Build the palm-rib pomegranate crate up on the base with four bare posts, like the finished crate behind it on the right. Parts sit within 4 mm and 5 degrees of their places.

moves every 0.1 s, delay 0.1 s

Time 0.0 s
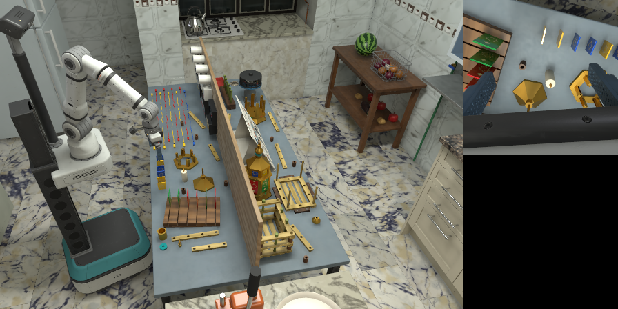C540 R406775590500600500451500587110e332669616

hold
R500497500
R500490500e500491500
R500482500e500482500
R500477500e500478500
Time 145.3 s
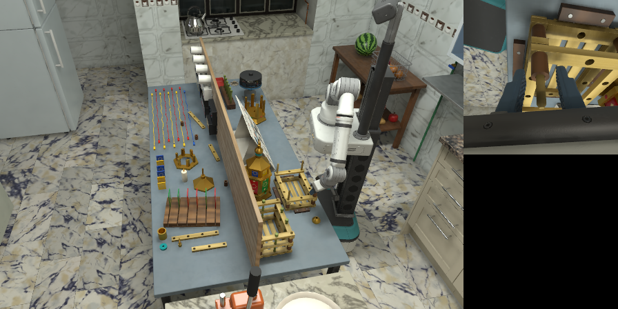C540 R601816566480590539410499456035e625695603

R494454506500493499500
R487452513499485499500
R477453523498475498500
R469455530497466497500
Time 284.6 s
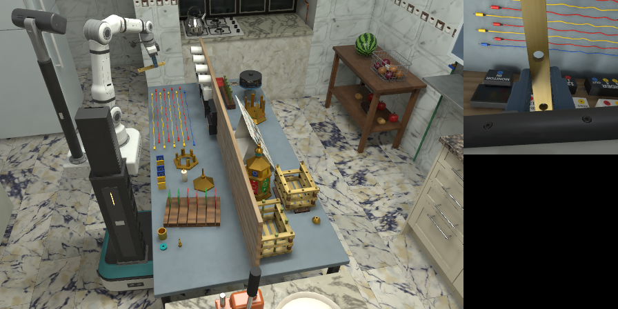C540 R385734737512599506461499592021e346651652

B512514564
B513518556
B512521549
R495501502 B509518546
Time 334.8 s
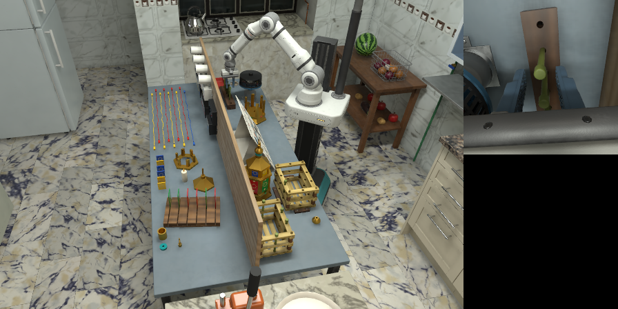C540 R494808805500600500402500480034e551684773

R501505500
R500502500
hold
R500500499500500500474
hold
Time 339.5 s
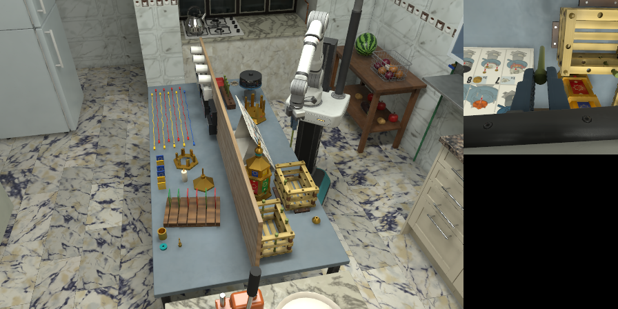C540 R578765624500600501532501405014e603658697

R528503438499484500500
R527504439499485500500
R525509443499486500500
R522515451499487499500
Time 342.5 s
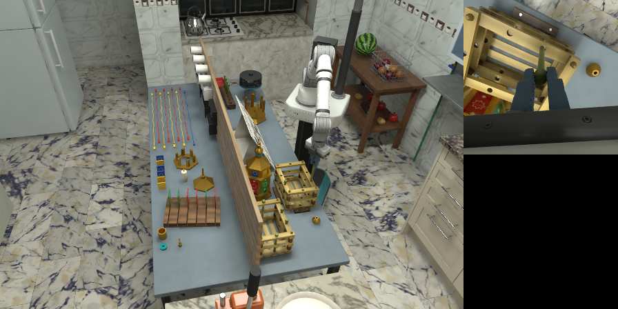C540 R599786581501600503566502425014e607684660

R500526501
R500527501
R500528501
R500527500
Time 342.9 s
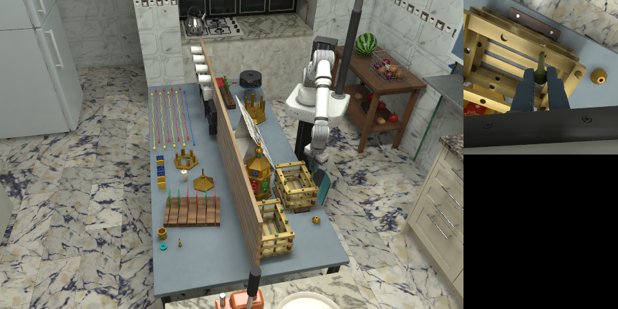C540 R599797581501600504566502425013e607689657

R500525500
R500519500
R500513501
R500506500
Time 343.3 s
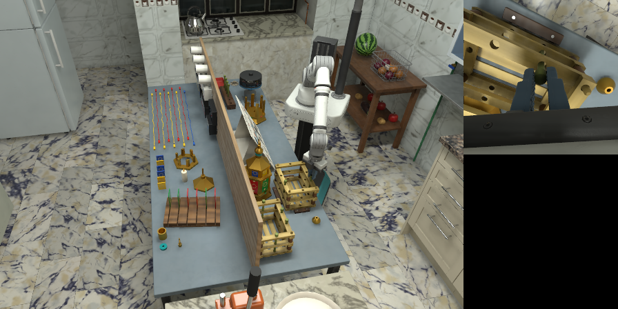C540 R599808581501600504566502425013e606694653

hold
hold
R500500501500500500516
hold
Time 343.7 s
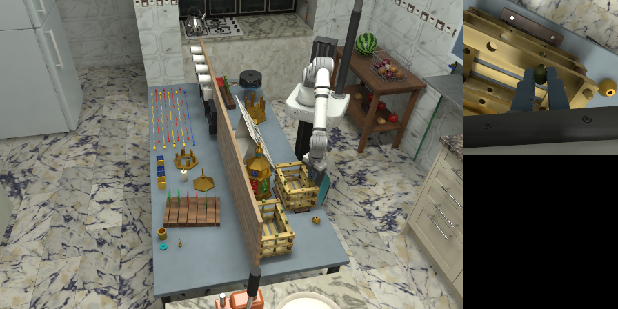C540 R599809581501600503566502425013e606695652

hold
hold
hold
hold
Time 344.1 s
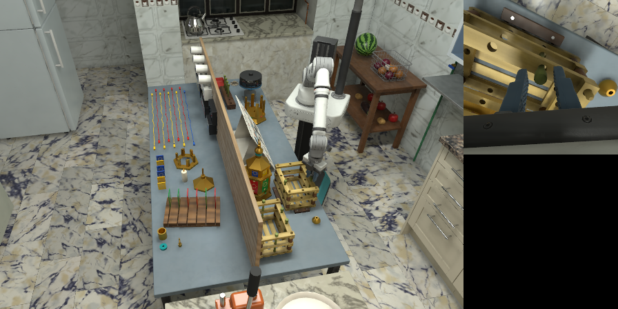C540 R599809581501600503566502425029e606695652

R500498500500500500505
R500488500
R499476501
R497467507500502500500
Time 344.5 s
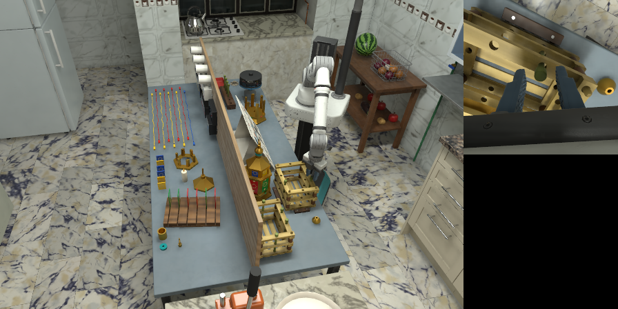C540 R598806581501600503566502425034e606694653

R492465516500504500500
R485470530500508500500
R479478543501511500500
R474486552501513499500
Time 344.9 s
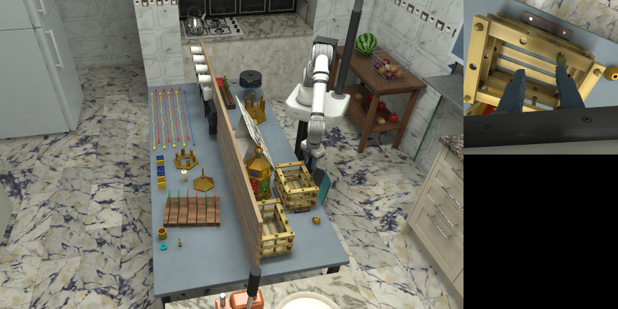C540 R594793591501600503559502419034e605683662

R471492557500514499500
R471495559500515499500
R471496560501515499500
R471496559501515500500
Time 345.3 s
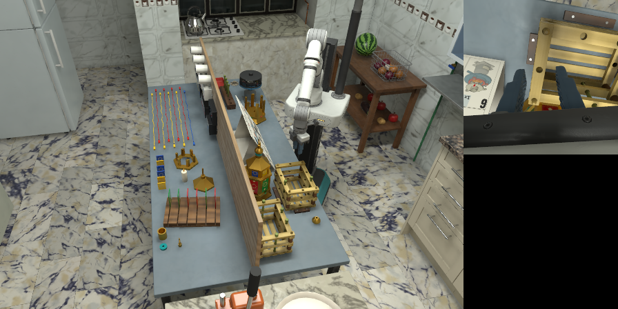C540 R581790615504600502541501409034e600670677

R471496559501515500500
R471495559501515499500
R470495559501515499500
R470496558500515499500
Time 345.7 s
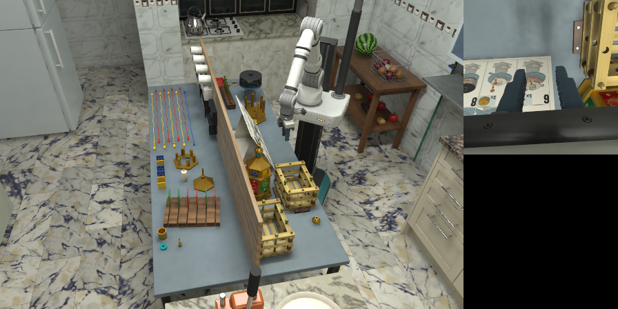C540 R569788640506600502519501402034e595662692

R470497558500515500500
R470497559501515500500
R470497559501515499500
R470497559500515499500
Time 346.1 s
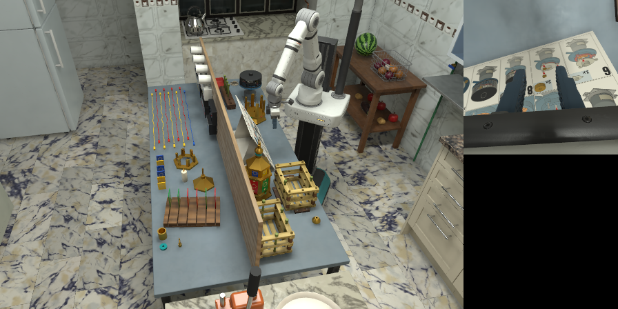C540 R556787666507600500497501400034e592657707

R470497559500515500500
R471498559501515500500
R471498559501515500500
R472498560501515501500
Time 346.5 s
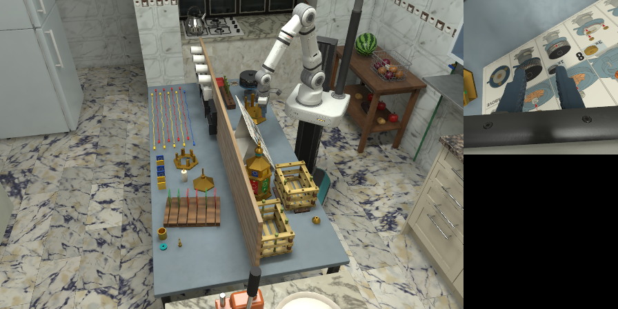C540 R543786691508600498474500403034e589655719

R472497561501515501500
R473498561501515501500
R473499561501515501500
R473499562501515501500
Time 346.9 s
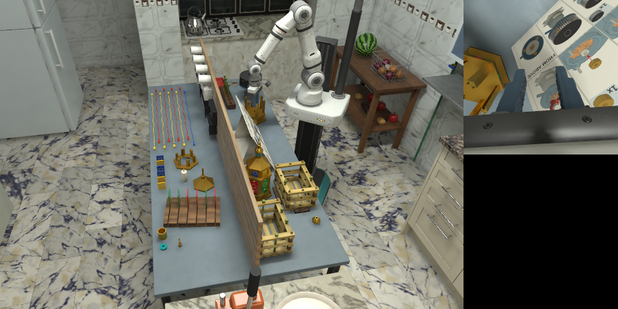C540 R532785717507600496453500412034e586655729

R474499563501516502500
R474499563502516502500
R475500563502515501500
R475501563502515501500
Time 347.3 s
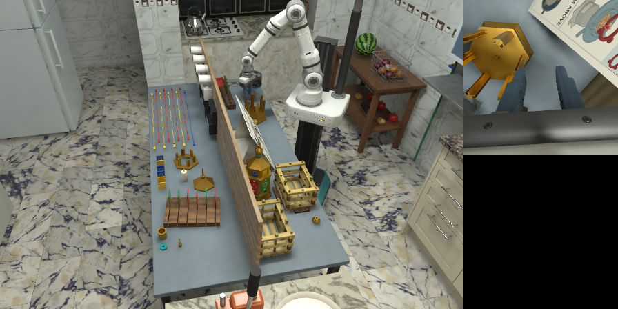C540 R521784743504600496434500425034e581656738

R474501563502516501500
R474501563502516501500
R473502563502516501500
R473502563502516501500
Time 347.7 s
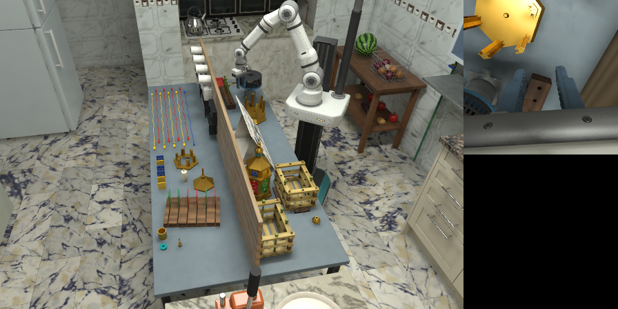C540 R511785770502600496418500443034e573661749

R474501564502515501500
R474502563502515501500
R474503562502516501500
R476509558502515501500
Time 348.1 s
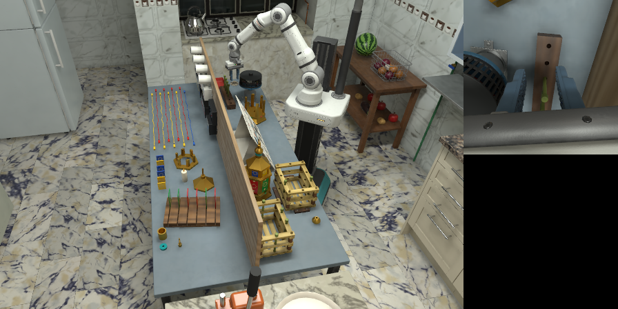C540 R500785796500600498407500463034e565668762

R480515550502512500500
R485523536501509500500
R490527522501506501500
R495525511
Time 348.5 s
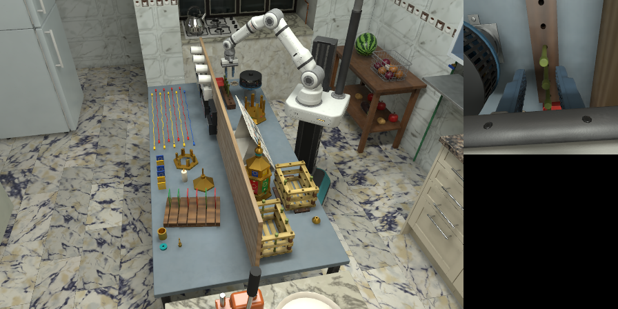C540 R493793815500600499402500479034e557680774

R498518504
R499509500
hold
R500500499
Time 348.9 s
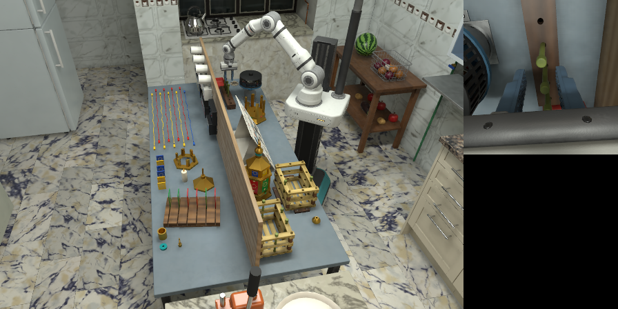C540 R492799817500600500402499480034e554684777

hold
R500501500
R500507500
R500514500
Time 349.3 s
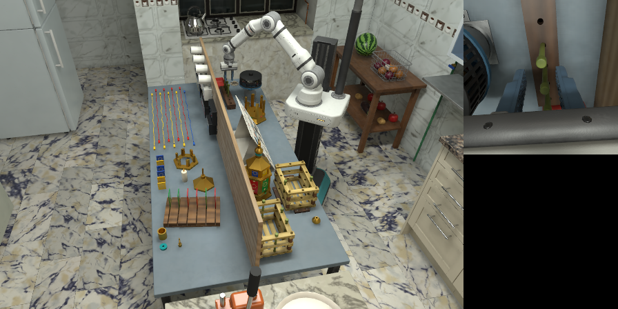C540 R492800817499600500402499480034e553685777

R500519499
R500519499
R500515499
R500510500
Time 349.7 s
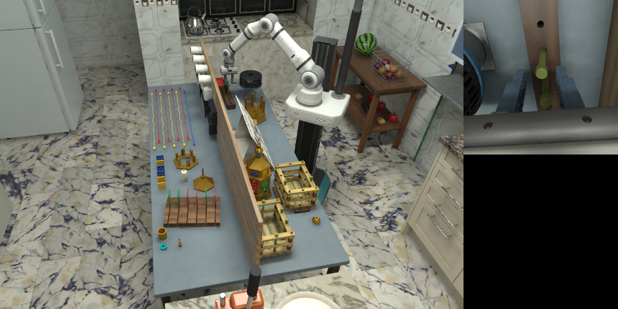C540 R492807816499600500402499480034e551688779

R500505500
hold
hold
R500500500500500499474
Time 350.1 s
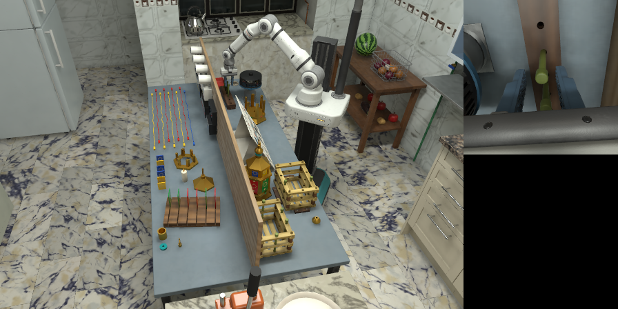C540 R492809816499600500402499480034e550689779

hold
R500500500500500500500
hold
hold
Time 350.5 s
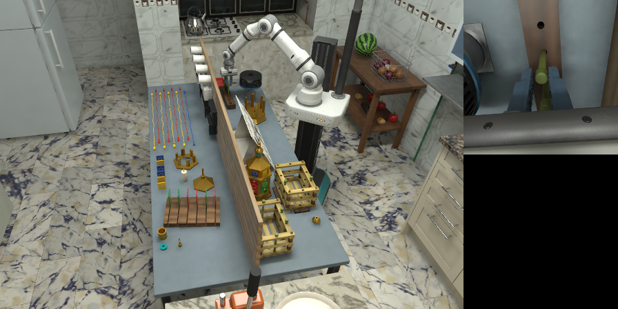C540 R492809817500600500402500480015e550690779

hold
hold
hold
R500488500
R500475500
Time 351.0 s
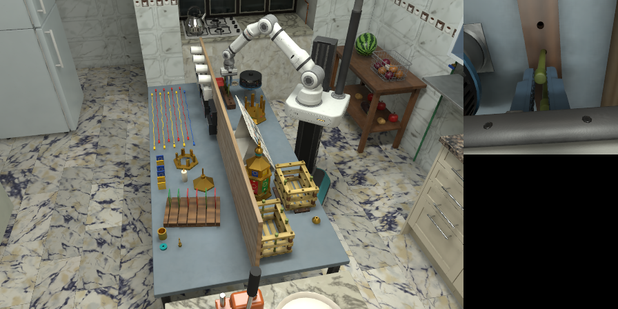C540 R492809816500600500402500480014e550689779

R501463499
R501458496500499500500
R504457486500497500500
R508459474500494500500
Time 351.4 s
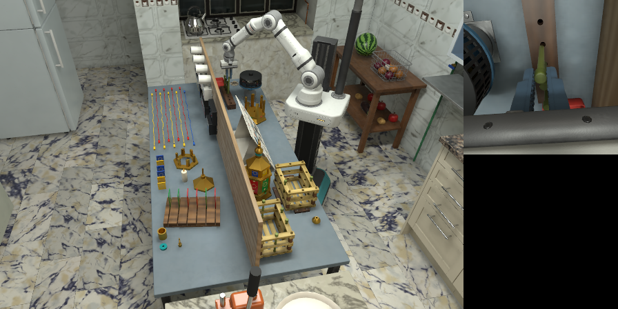C540 R492793815499600500402499479013e555682776

R514464459500490499500
R518471448500487499500
R520477442500486500500
R521480440500486500500
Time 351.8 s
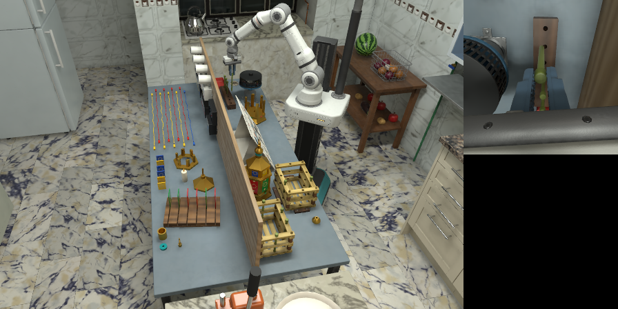C540 R499779797500600501407500464013e565669764

R522481440499486499500
R522482440499486499500
R523482439499485500500
R524483439499485500500
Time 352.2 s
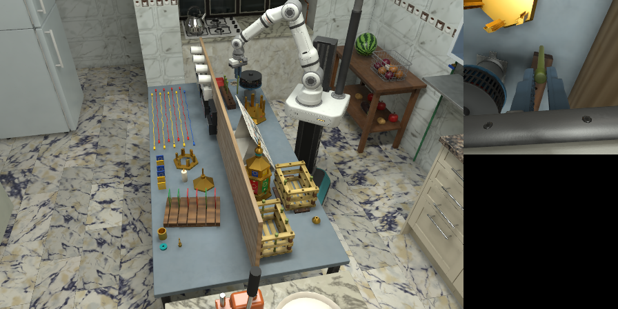C540 R508771771500600501416500445013e577659749

R524485439499485499500
R524487439499485499500
R524489439499486499500
R525492438499486499500
